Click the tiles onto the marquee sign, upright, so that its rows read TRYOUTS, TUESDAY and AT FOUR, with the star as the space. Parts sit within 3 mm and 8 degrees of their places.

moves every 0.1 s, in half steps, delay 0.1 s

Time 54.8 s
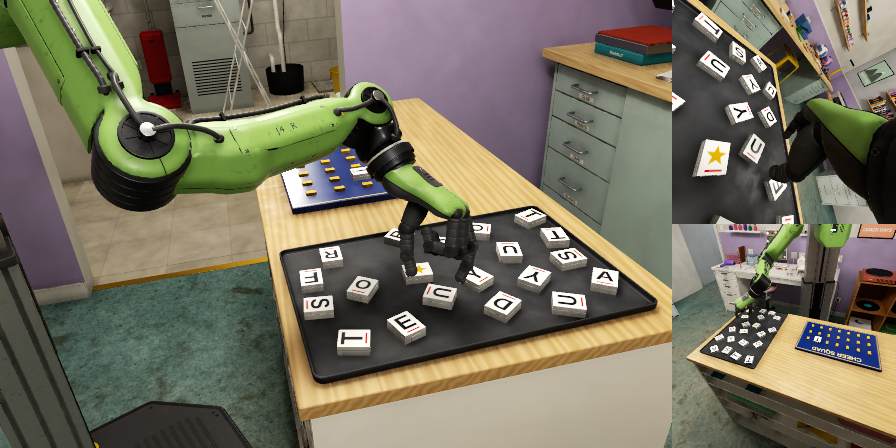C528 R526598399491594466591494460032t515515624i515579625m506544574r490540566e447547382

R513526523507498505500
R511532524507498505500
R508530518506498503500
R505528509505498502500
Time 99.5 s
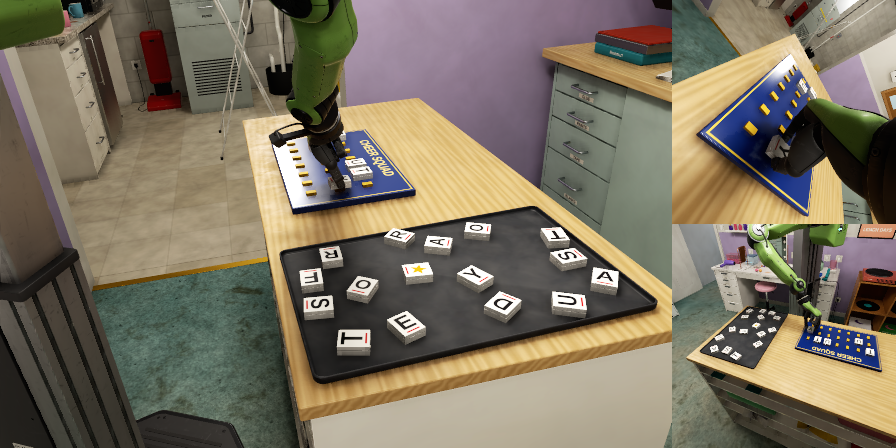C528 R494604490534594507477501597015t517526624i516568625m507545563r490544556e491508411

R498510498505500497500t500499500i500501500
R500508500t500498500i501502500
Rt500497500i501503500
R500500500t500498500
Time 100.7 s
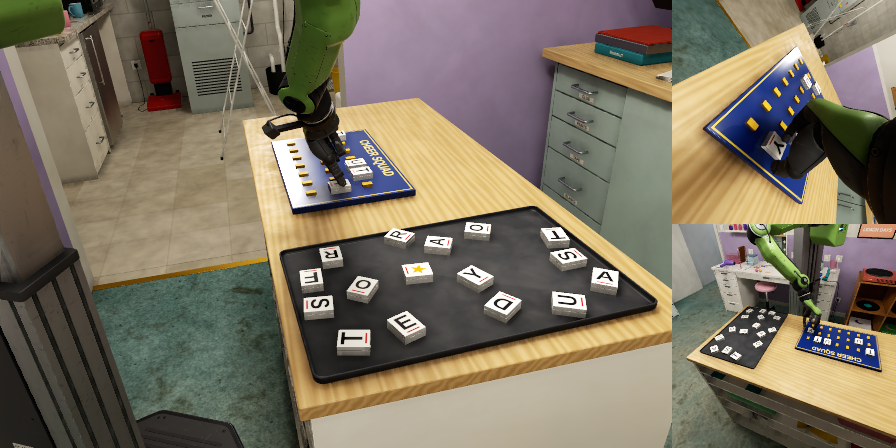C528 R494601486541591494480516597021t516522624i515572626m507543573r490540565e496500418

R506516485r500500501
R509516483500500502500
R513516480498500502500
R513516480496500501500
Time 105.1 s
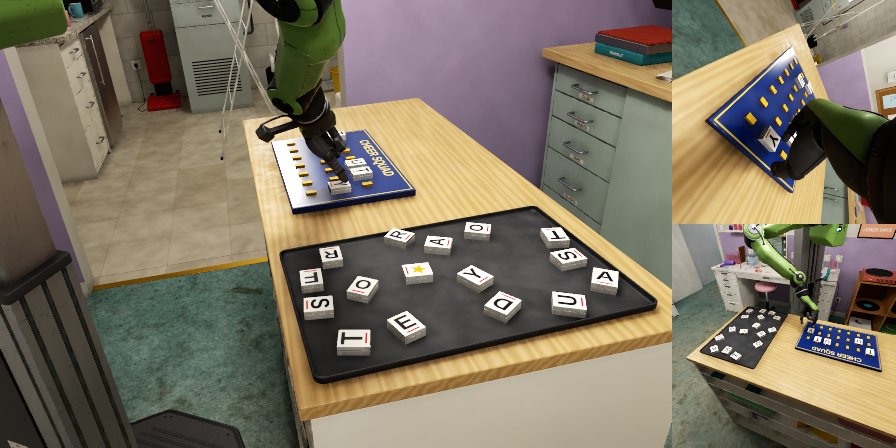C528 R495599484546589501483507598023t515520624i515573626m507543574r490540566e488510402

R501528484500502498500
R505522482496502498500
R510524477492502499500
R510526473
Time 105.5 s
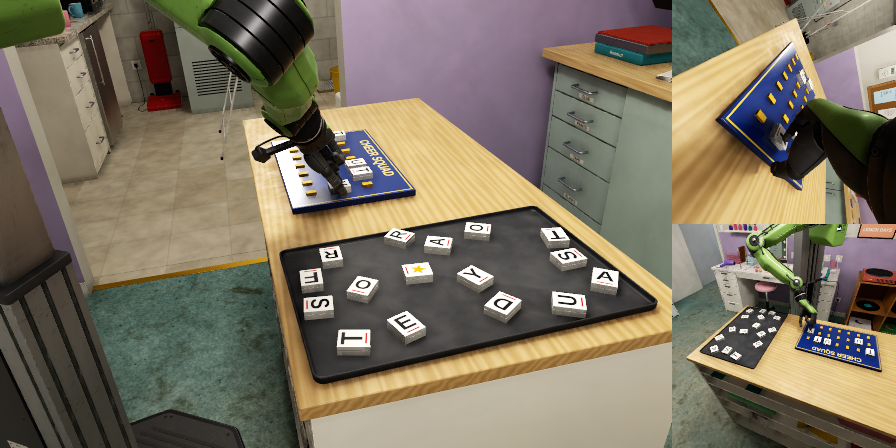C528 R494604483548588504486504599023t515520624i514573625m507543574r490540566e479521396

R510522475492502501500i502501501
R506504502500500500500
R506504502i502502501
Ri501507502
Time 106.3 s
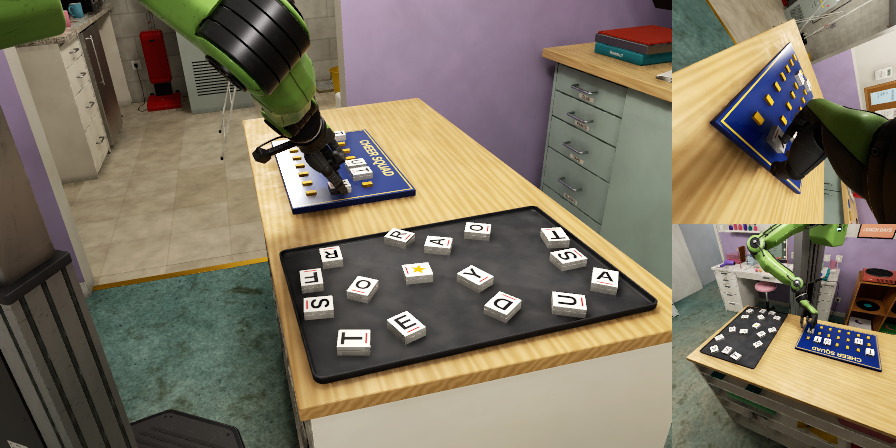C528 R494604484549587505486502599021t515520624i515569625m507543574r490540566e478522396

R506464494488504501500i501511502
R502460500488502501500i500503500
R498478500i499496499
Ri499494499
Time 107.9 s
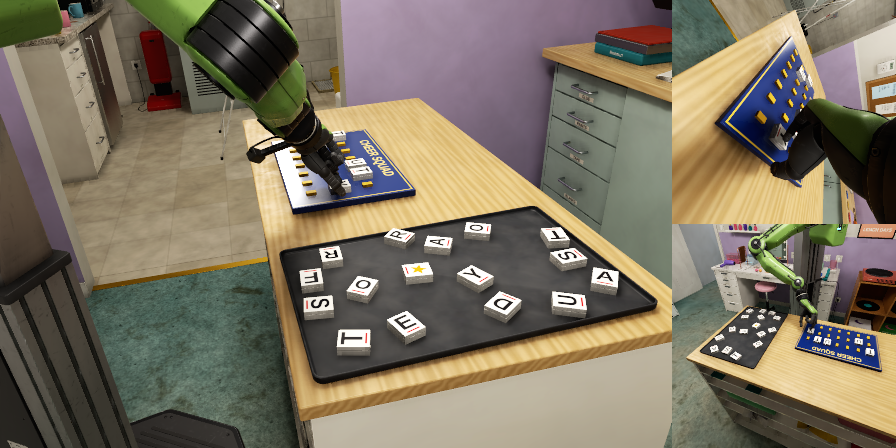C528 R494604483550587501490504599023t515520624i514572624m507543574r490540566e476525395

Ri502504502
Ri501509503
Ri500514503
Ri501515502
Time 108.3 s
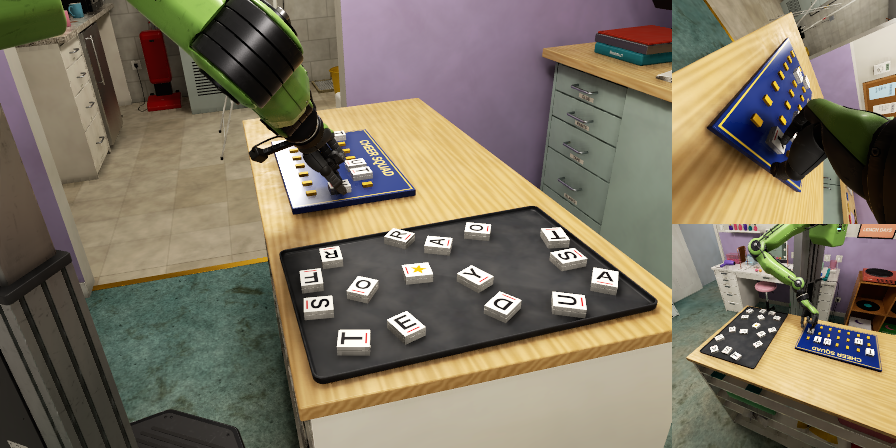C528 R494604485549587503490502599020t515519624i516566624m507543574r490540566e476525395

R507498490494502500500t501501500i501513502
R507472492490502501500t500501500i501514502
R504458496490502501500i500510501
R500470500t500501500i499498499
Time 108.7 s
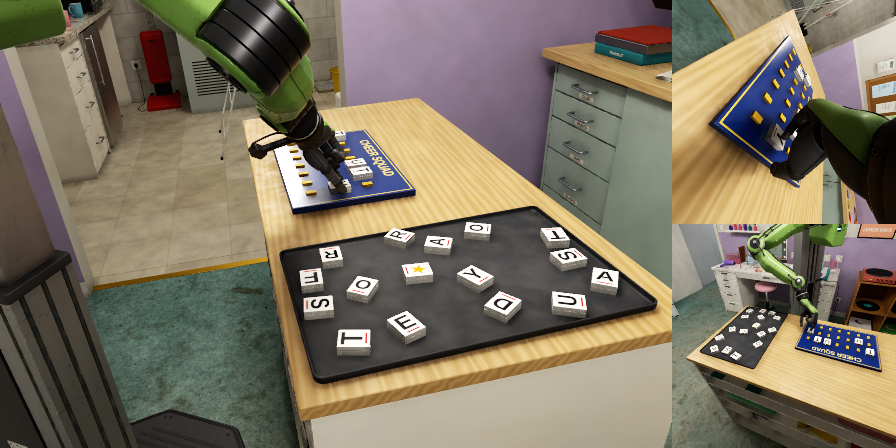C528 R495600484549587499491507599027t515520624i516580627m507543574r490540566e484516399

R496490498498500500500i499493499
Ri499493499
hold
R500506500502500500500
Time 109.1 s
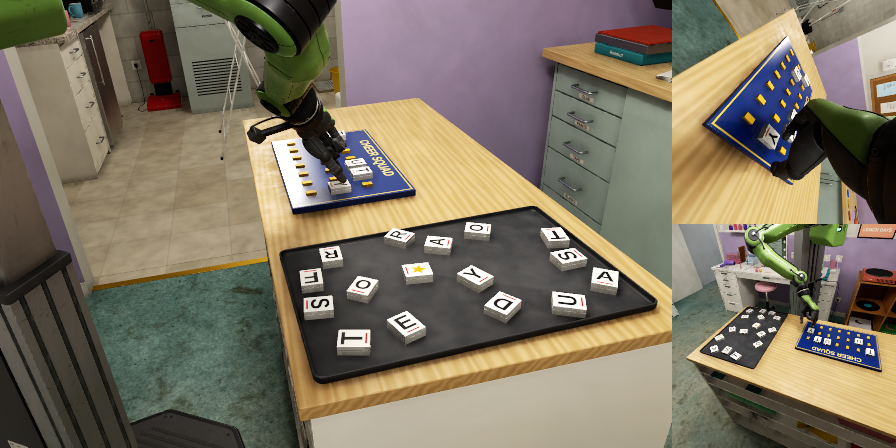C528 R495598483549587497491508599023t515520624i515574626m507543574r490540566e485514400

R496522502504502498500
R492536497506504498500
R495538486500504498500
R502532476496504498500
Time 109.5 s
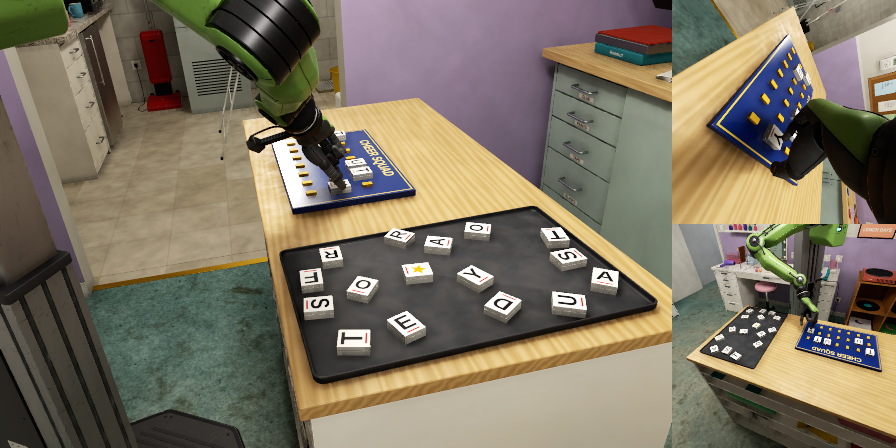C528 R494602483549587498493506600023t515520624i515574625m507543574r490540566e478522396

R508532469492504499500
R511538463490504499500
R513538463i502498501
R508504503500500502500t500498500i502500502
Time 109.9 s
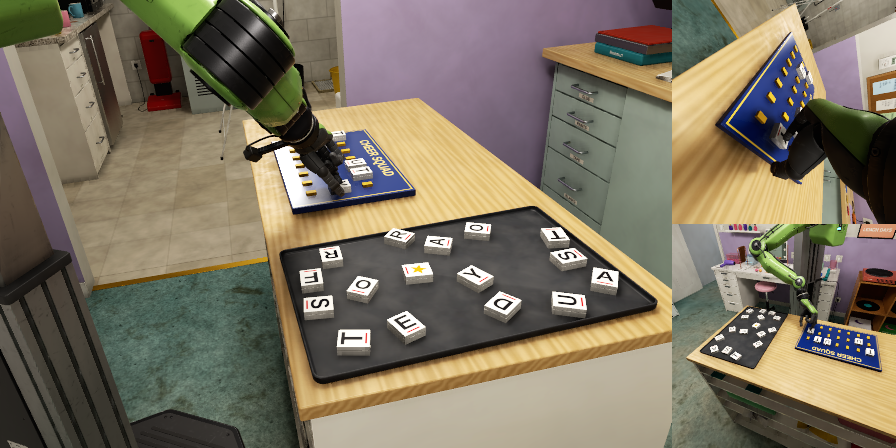C528 R493604483551586498494506600023t515520624i514574624m507543574r490540566e474526395

Ri502502502
hold
Ri501507502
Ri501507502
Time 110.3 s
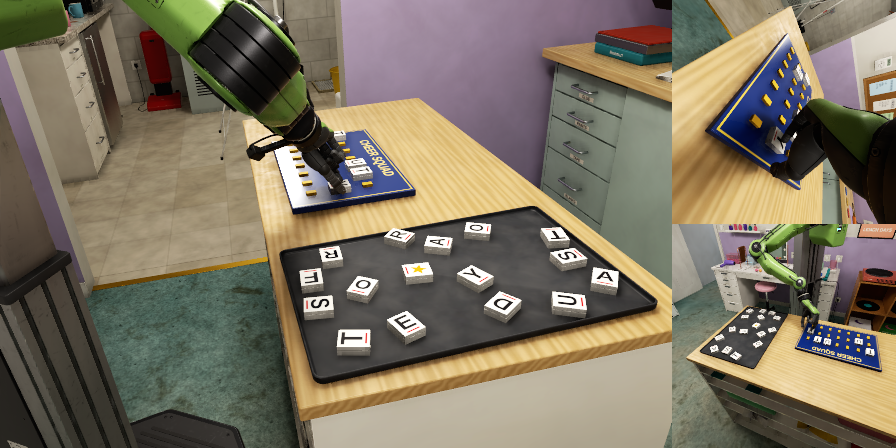C528 R494604485550586500493504600023t515519624i515570625m507543574r490540566e475527395

R505500486t500502500i500502501
R507476490492502501500i501501500
R504460494490502501500
R498468498i500499499
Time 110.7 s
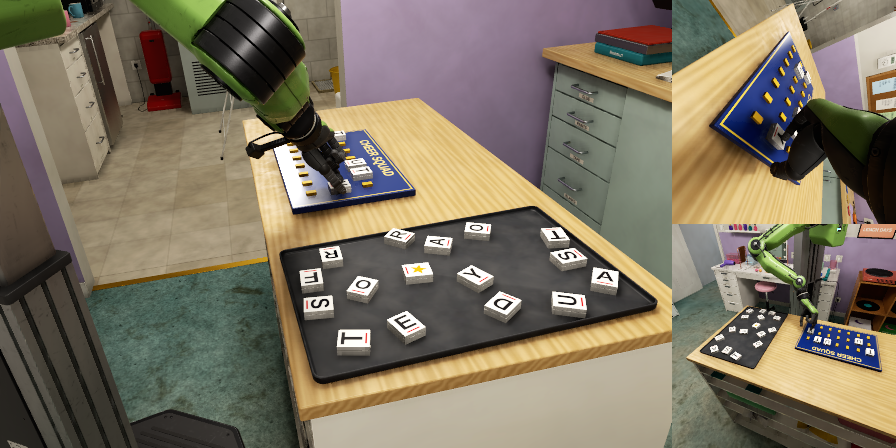C528 R495602483550586497494506600024t515520624i515575626m507543574r490540566e478522396

hold
hold
R500500498
hold
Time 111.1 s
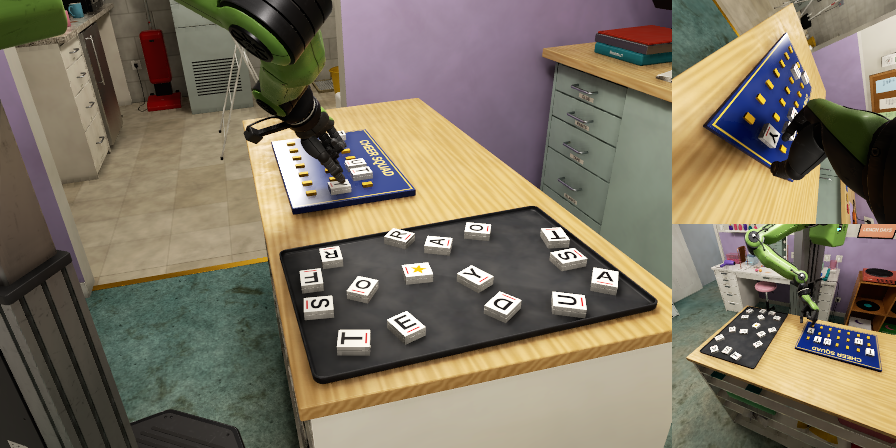C528 R494598483550587495495509599023t515520624i515574625m507543574r490540566e484516399

hold
hold
R500500500
hold
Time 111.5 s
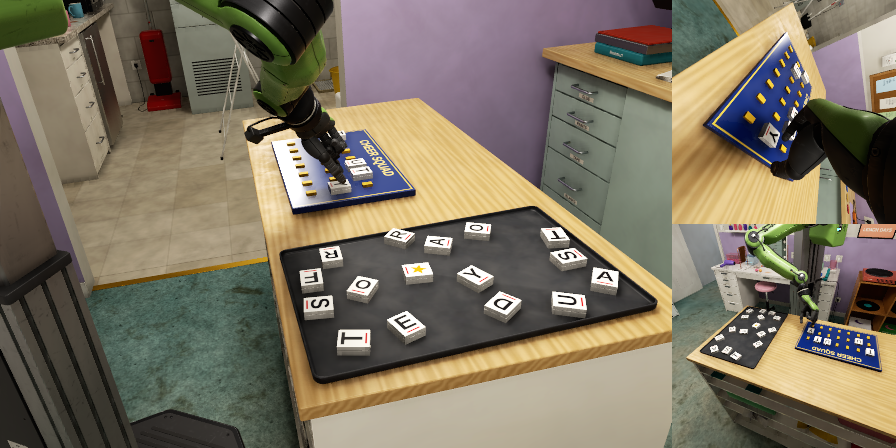C528 R495598483550587495494509599023t515520624i515574625m507543574r490540566e484516399

hold
R496518504504502498500
R494536506506504498500
R494540494
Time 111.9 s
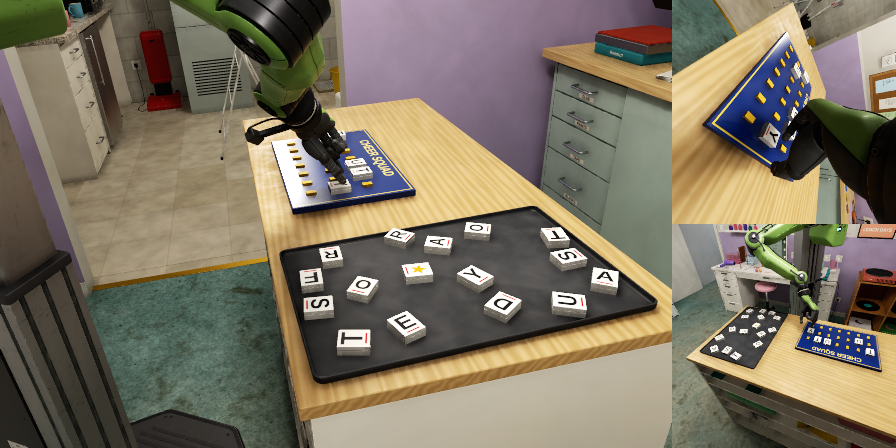C528 R494601483550586496496507600023t515520624i515574625m507543574r490540566e477524396

R502538478496502500500
R506536468492502499500
R509544457488504499500i501499501
R511546457
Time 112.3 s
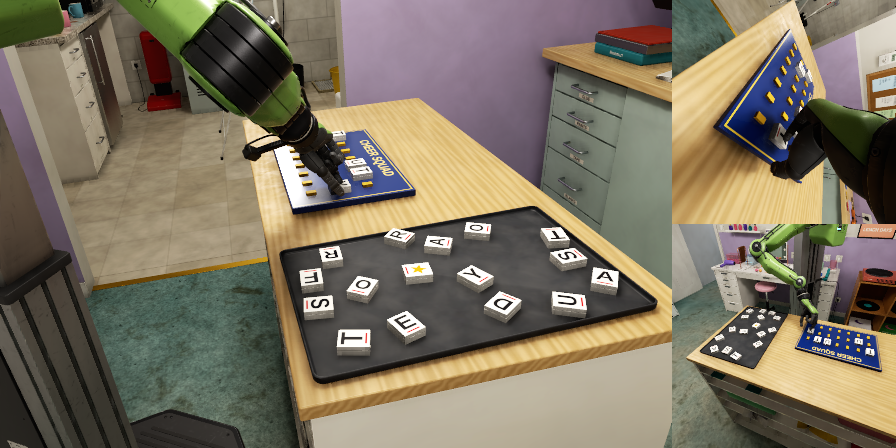C528 R493604483551586497496506600023t515520624i514574624m507543574r490540566e474528395

R508506503500500502500t500498500i502501502
Ri502502503
R507506492
Ri501506502
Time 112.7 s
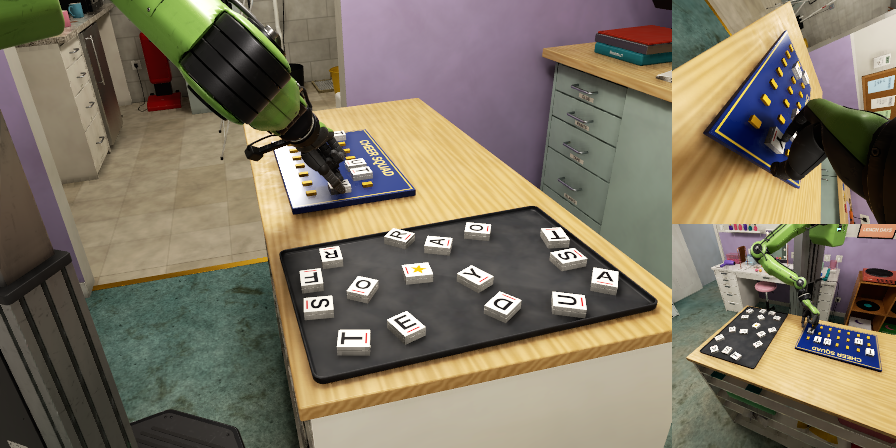C528 R494604486551586500495503600022t515519624i515570625m507543574r490540566e473530395

Ri501507501
R505498484t500502500i501503501
R507476488492502501500i502502501
R505462492492502501500i501499500
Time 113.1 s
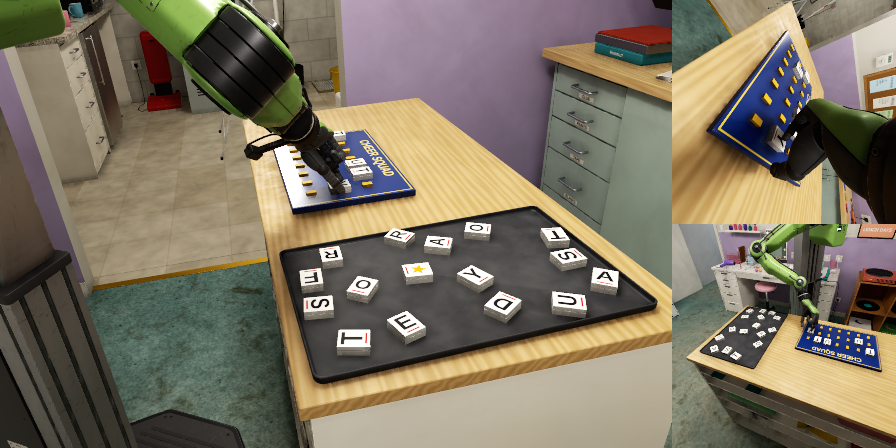C528 R494603484551586498496505600026t515519624i515576626m507543574r490540566e474527395

R498470496i500498499
Ri499497499
hold
hold
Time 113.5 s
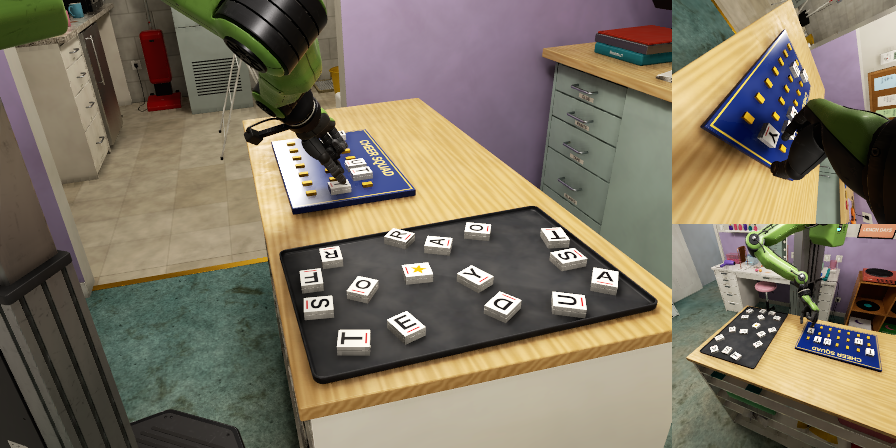C528 R495598483550586494497508600023t515520624i516574626m507543574r490540566e482518398

R518500523508486501500t500495500i500504500
R535498545516474501500
R545496547520468499500
R547494540518468499500
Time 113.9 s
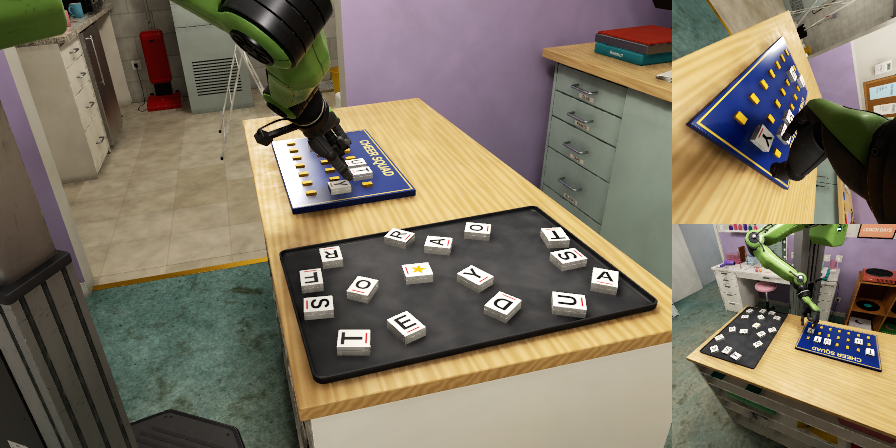C528 R498598488550587504487503599027t515517624i515576626m507543574r490540566e484516400

R548492528516468499500
R549490518514468497500
R548490508510472497500
R530494502504482498500
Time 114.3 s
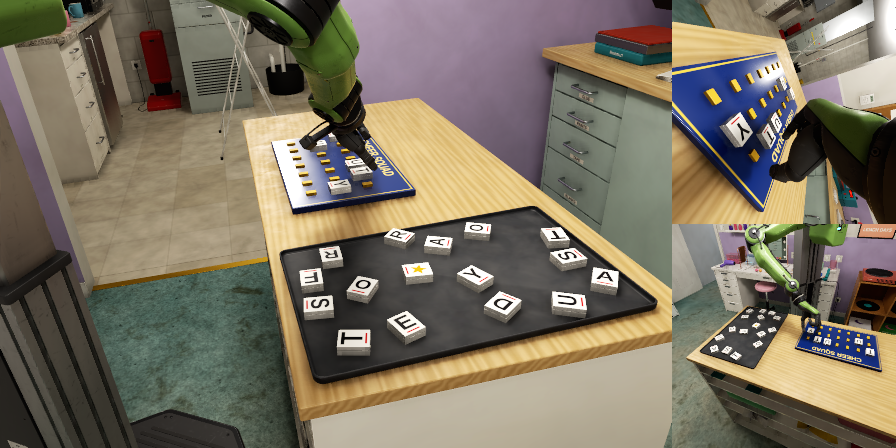C528 R509596495547584526464491593029t515516624i515577626m507543574r490540566e488512404

R510498501
R500500500500500500500
hold
hold
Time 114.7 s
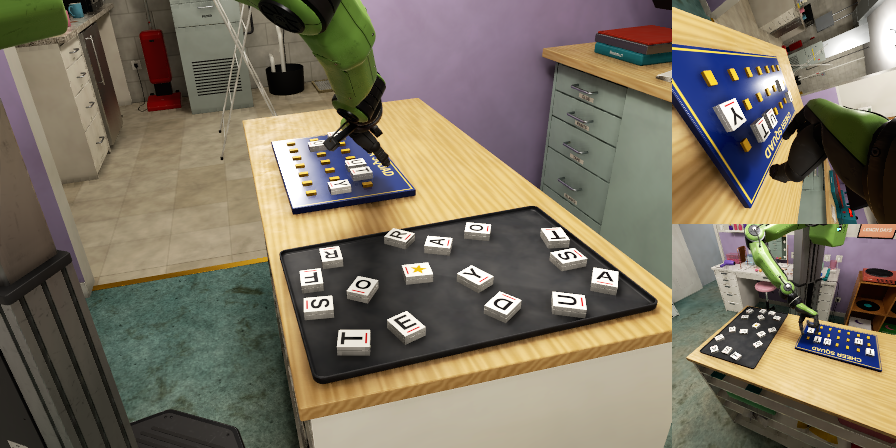C528 R513595496545583532457490590029t515516624i515577626m507543574r490540566e490510405

hold
hold
hold
hold
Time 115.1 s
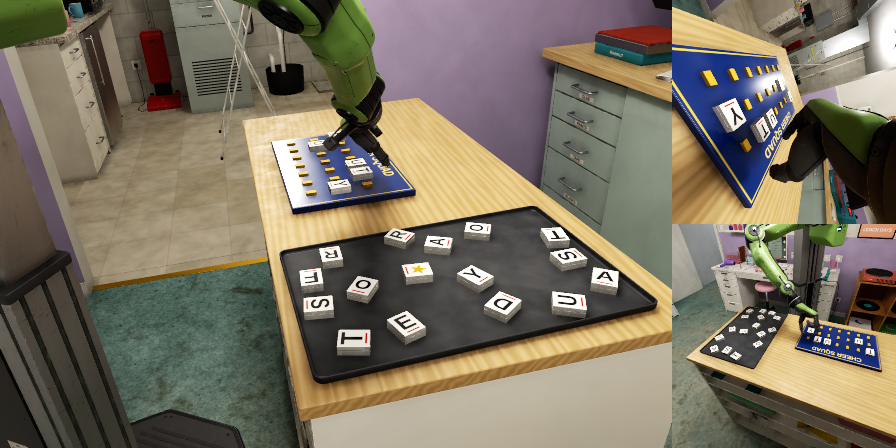C528 R513595496546583532457490590029t515516624i515577626m507543574r490540566e490510405

R498500500
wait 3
R517498491500492500500
R535494483502482498500
R544492479504478498500
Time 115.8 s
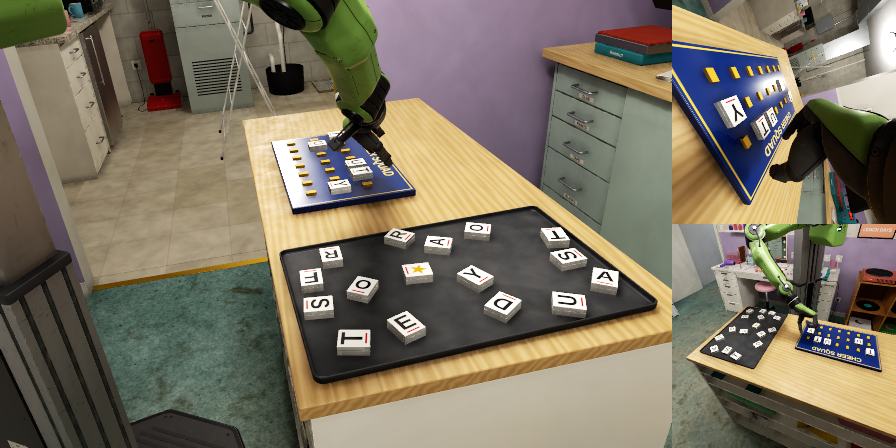C528 R515595495544583534453490588029t515516624i515578626m507543574r490540566e490509406

R544490473502478500500
R549492456498478500500
R555496434494480500500
R550502416492482501500
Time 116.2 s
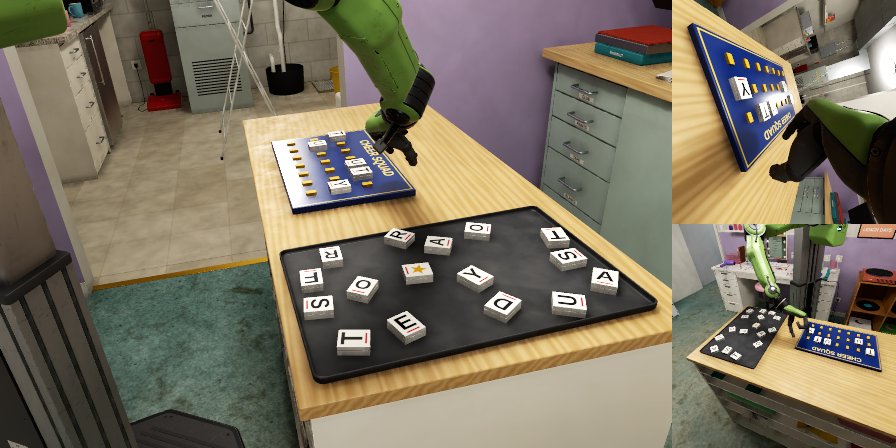C528 R526593485538583541438490578029t515516624i515578626m507543574r490540566e494503409

R545504407490486503500
R541506405488492501500
R541506405486496499500
R541508407484500495500
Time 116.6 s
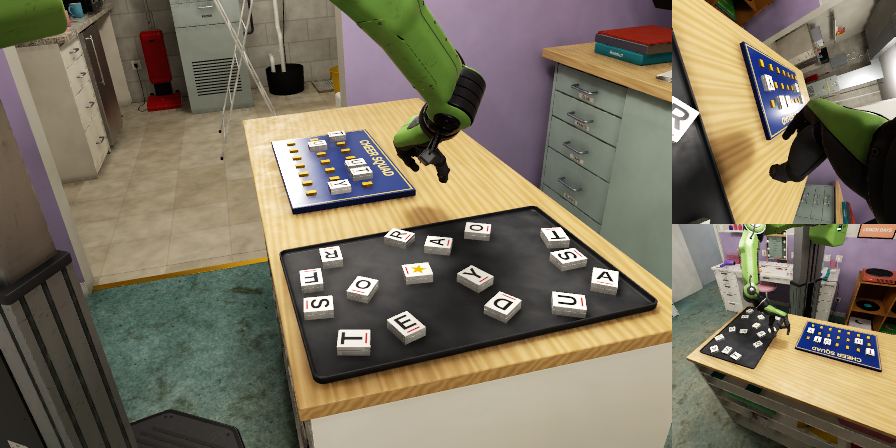C528 R536595464534587537432496574029t515516624i515578626m507543574r490540566e494500409

R537508406482502495500
R525508402484504499500
R512508399488504503500
R498508398492504505500
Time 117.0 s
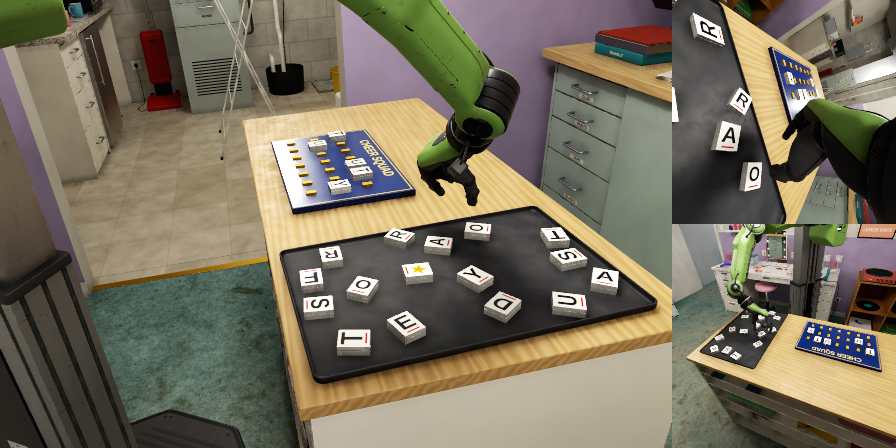C528 R542596445536589527434504575029t515516624i515578626m507543574r490540566e494500408

R488508397493504508500
R480506398493506510500
R473506400495508510500
R465504403497508510500
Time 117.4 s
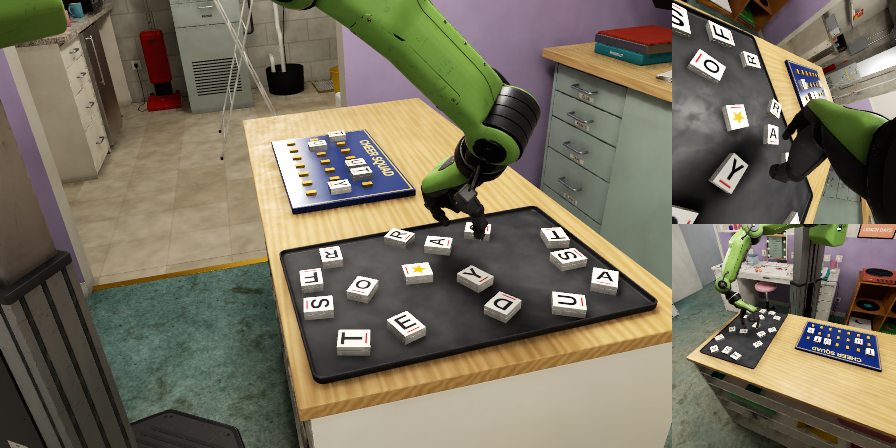C528 R538598423531592522436503577029t515516624i515578626m507543574r490540566e490503402

R457504405499508510500
R451502406501510510500
R445500410505510512500
R438496415507510513500
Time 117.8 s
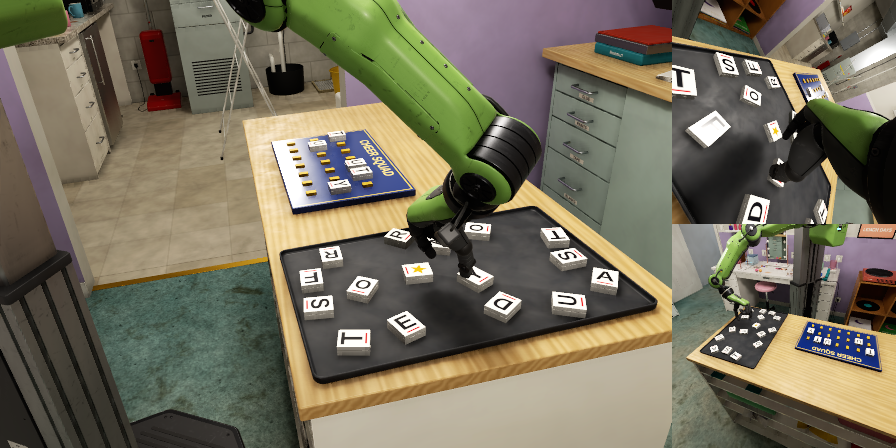C528 R529599402525594521441498581029t515516624i515578626m507543574r490540566e484506395

R437494425509508511500
R459494455506504506500
R485498485
hold
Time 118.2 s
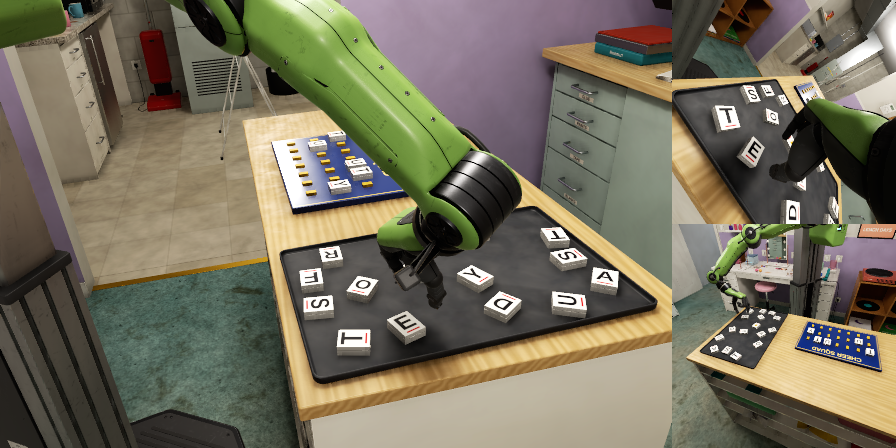C528 R518598389521595525445490583029t515516624i515578626m507543574r490540566e477510388

hold
hold
hold
R488512493498502498500
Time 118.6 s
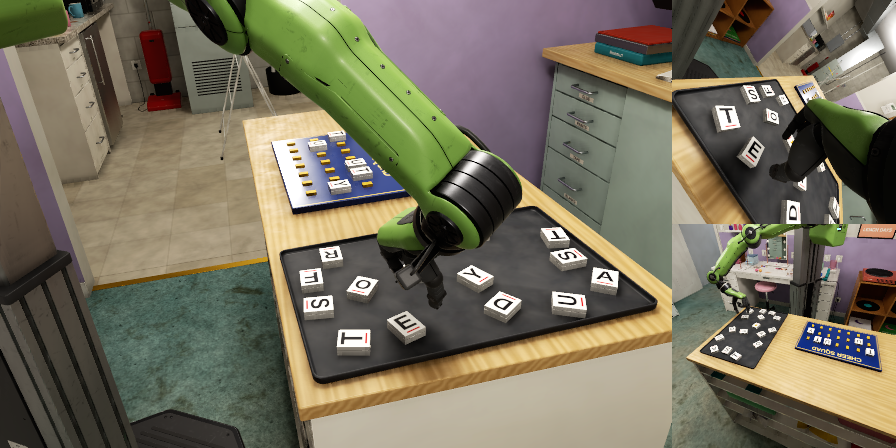C528 R518598390520595524445490583029t515516624i515578626m507543574r490540566e477510388

R479528488496504496500
R477534488496504494500
R482534493496504494500
R490532497494504494500
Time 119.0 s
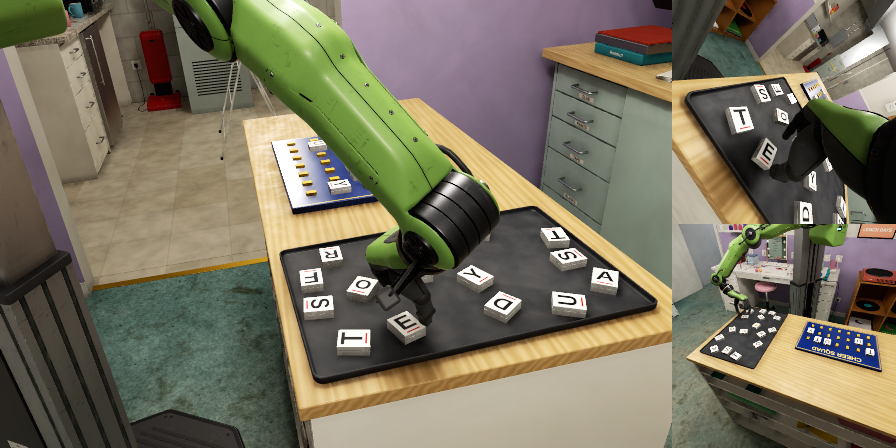C528 R515603387524595522447494585029t515516624i515578626m507543574r490540566e475511386

R496528500494504494500t500505500i500495500
R498524500494504494500t500506500i500494500
R500520502496504494500t500506500i500494500
R500512502t500504500i500494500
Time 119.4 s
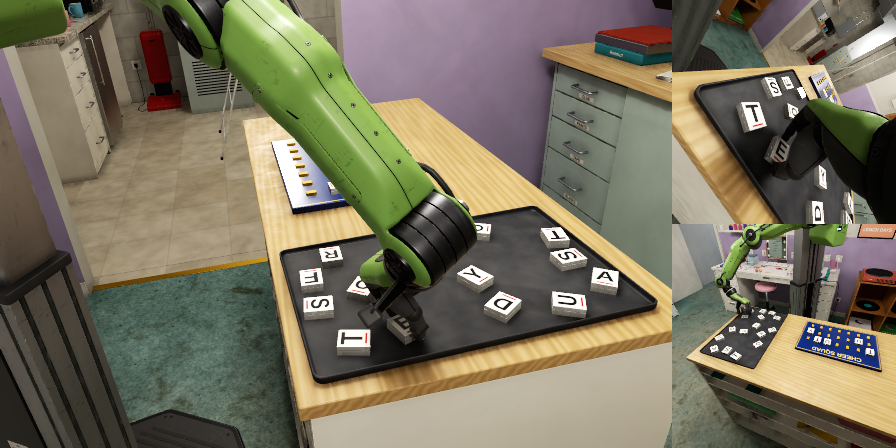C528 R514609387529594517450500586023t515520624i515573626m507543574r490540566e473513385

Ri500495499
Rt501510498i501489497m500500498r500500498
R500500500t502517496i503483495m500500497r500500497
R500492498502500502500t502518496m500500497
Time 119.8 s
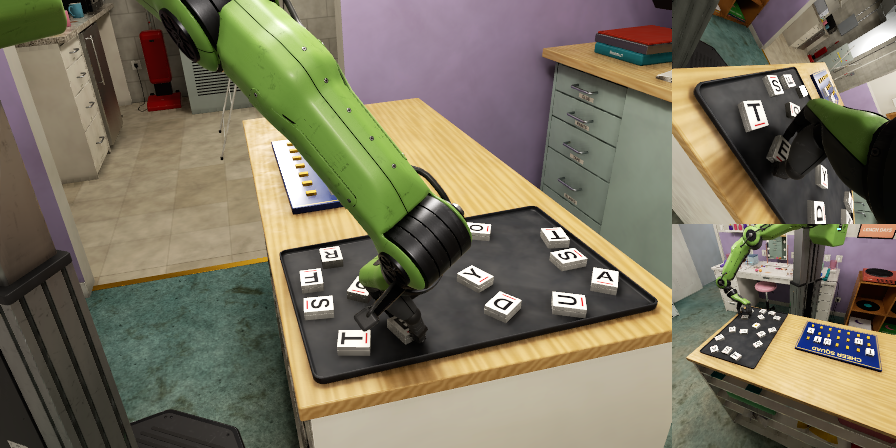C528 R514610387530594517450500587021t515521624i515571625m507543573r490540565e472513384

R500482498502498504500i502483496m500500497r500500497
R500470500503494508500m500500497r500500497
R506462502505494508500m500500497
R529472510500496502500m500500497r500501497
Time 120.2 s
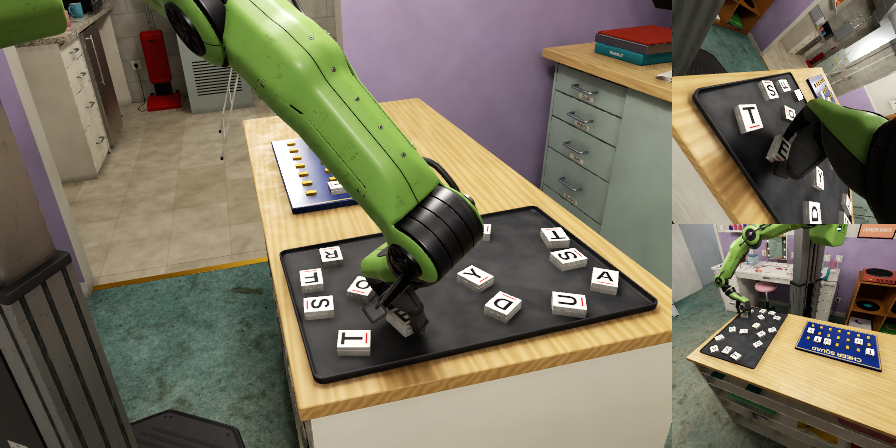C528 R515605387525595520448495585021t515521624i515571625m507543568r490540561e474511385

R556486524490500493500
R582490550487502489500m500500497r500501497
R595490575489502485500
R593488593493502483500
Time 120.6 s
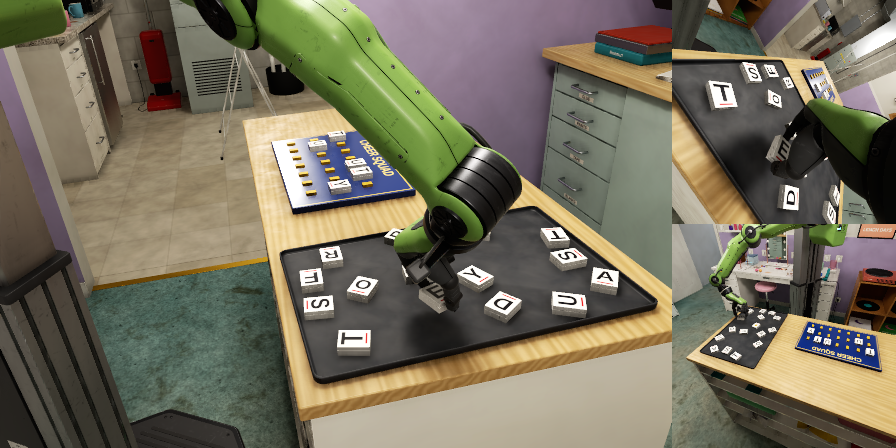C528 R528602394530594514448504585021t515521624i515571625m507543565r490542558e479509390

R587486603497504484500m500501498r500501498
R580482604501506484500
R578480604501508482500
R576478608503510480500
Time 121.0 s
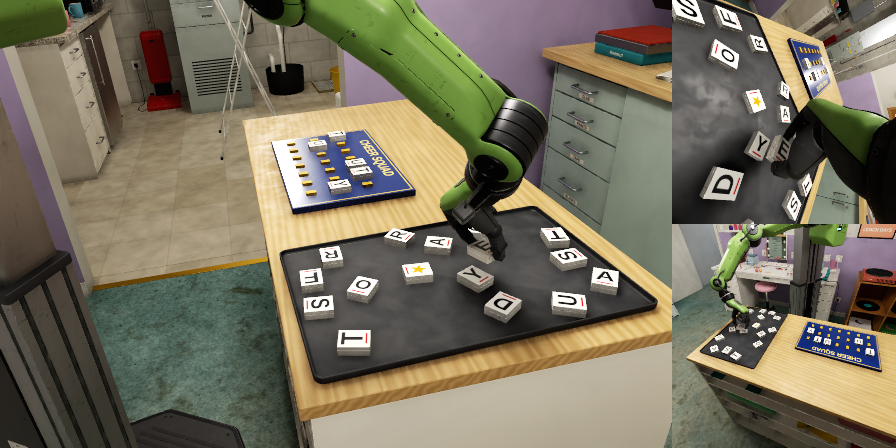C528 R547599416541591512451511587021t515521624i515571625m507544563r490543556e487506399

R574476610505514480500
R570476612507522481500
R564476613512530479500
R556480612517540481500
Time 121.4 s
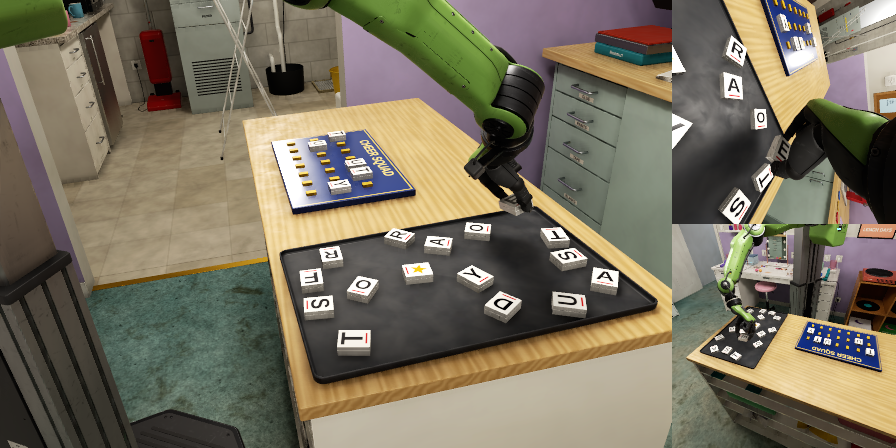C528 R563593440555583508465514593021t515521624i515571625m507544563r490543556e492503406

R548484612521550484500
R533492599525558488500
R516498583527564494500
R497504566528566500500
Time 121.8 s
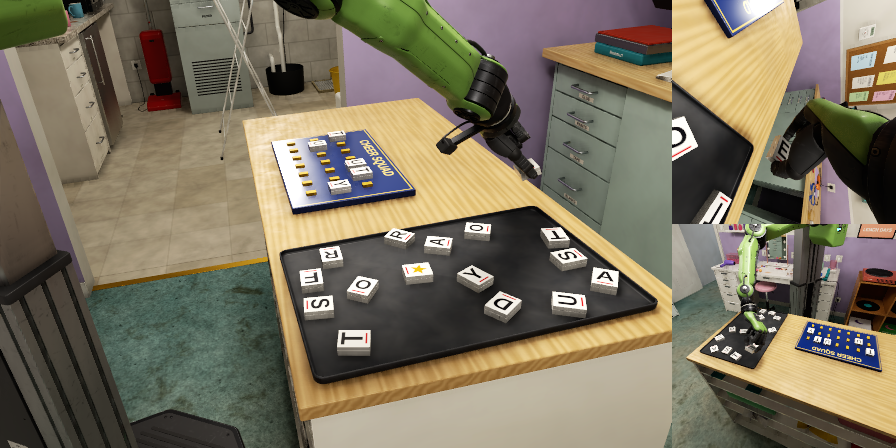C528 R572590461564577497504500600021t515521624i515571625m507544563r490543556e493507409

R482510553528568502500
R471516540526568506500
R462518531523568508500
R450518524521568512500
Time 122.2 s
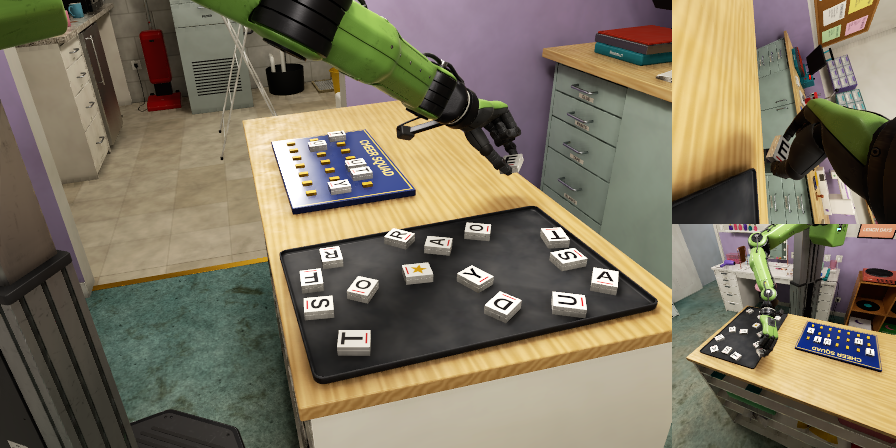C528 R568592471556581482552483584021t515521624i515571625m507544563r490543556e489518410

R441518518521568514500
R431514513519568513500
R421512508515568515500
R409506505511568515500
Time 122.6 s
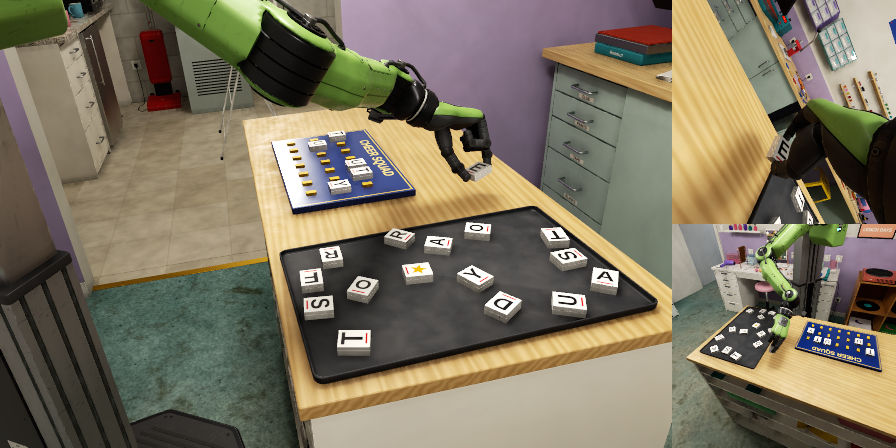C528 R553596475535589471587480545021t515521624i515571625m507544563r490543556e483532414

R402504501509568517500t501518496m500501500
R390504496505568518500
R382506489501566518500
R397504488499554516500
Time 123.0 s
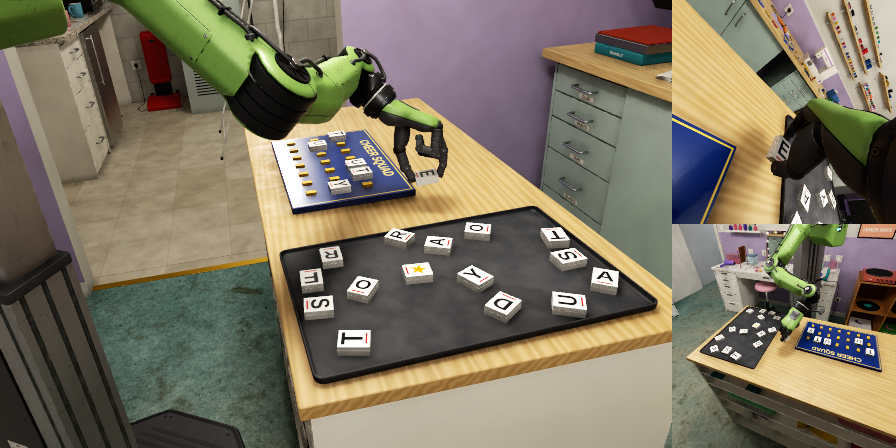C528 R527598475505594466599491490022t515521624i515571625m507545563r490543556e474546423

R421500490495540512500
R458498493495522508500
R486500495
hold
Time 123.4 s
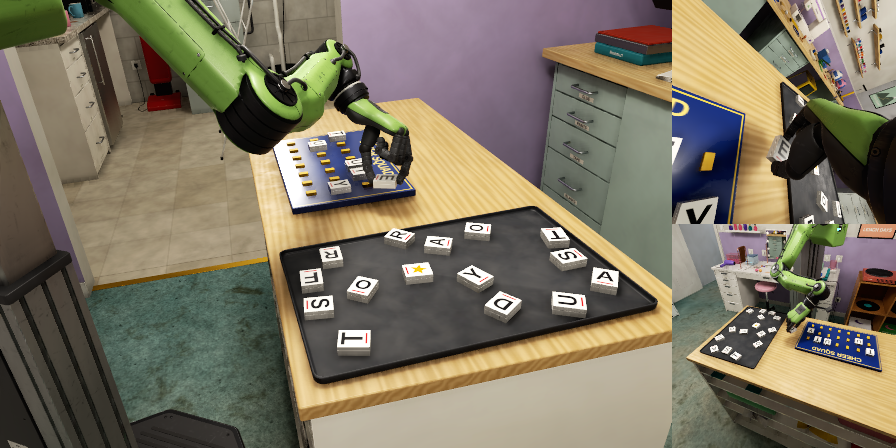C528 R515597473493593465596496472022t515521624i515571625m507545563r490543556e471550427

hold
B500500501
B500500508
B500500521
R500500502 B500500537
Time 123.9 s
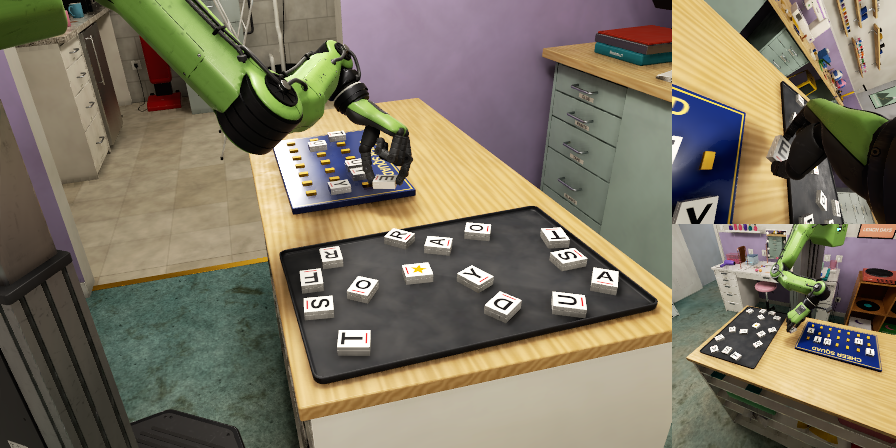C528 R515598475493593464596497473022t515521624i515571625m507545563r490543556e471550429

B500500551
R499500504 B500500561
B500500568
B500500572
